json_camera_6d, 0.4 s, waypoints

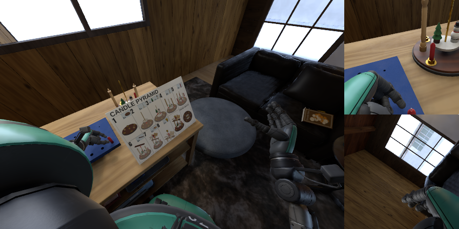R 299 -7 383, -47 -74 48, 88 -42 21, 96, tips 15 -12 123, 21 106 124, 4 106 125, -13 107 122, -28 104 102. L -347 128 598, 42 33 84, 63 56 -54, 13, tips 15 -27 124, 15 -66 125, 7 -43 74, -10 -40 66, -21 -39 60. Base. Head 22 43. Camera 594, -3 -67 -74
{"right": {"position": [0.299, -0.007, 0.383], "rotation": [-0.048, -0.521, -0.852, 0.882, -0.422, 0.209], "gripper": 0.096, "thumb": [0.015, -0.012, 0.123], "index": [0.021, 0.106, 0.124], "middle": [0.004, 0.106, 0.125], "ring": [-0.013, 0.107, 0.122], "little": [-0.028, 0.104, 0.102]}, "left": {"position": [-0.347, 0.128, 0.598], "rotation": [0.649, -0.760, -0.025, 0.633, 0.558, -0.536], "gripper": 0.013, "thumb": [0.015, -0.027, 0.124], "index": [0.015, -0.066, 0.125], "middle": [0.007, -0.043, 0.074], "ring": [-0.010, -0.040, 0.066], "little": [-0.021, -0.039, 0.060]}, "base": [0.000, 0.000, 0.000], "head": [0.384, 0.749]}

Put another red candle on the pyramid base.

{"right": {"position": [0.299, -0.007, 0.383], "rotation": [-0.048, -0.521, -0.852, 0.882, -0.422, 0.208], "gripper": 0.096, "thumb": [0.015, -0.012, 0.123], "index": [0.021, 0.106, 0.124], "middle": [0.004, 0.106, 0.125], "ring": [-0.013, 0.107, 0.122], "little": [-0.028, 0.104, 0.102]}, "left": {"position": [-0.339, 0.133, 0.612], "rotation": [0.649, -0.761, -0.026, 0.634, 0.559, -0.535], "gripper": 0.005, "thumb": [0.015, -0.032, 0.124], "index": [0.015, -0.061, 0.125], "middle": [0.006, -0.043, 0.074], "ring": [-0.010, -0.040, 0.065], "little": [-0.021, -0.039, 0.060]}, "base": [0.000, 0.000, 0.000], "head": [0.384, 0.749]}
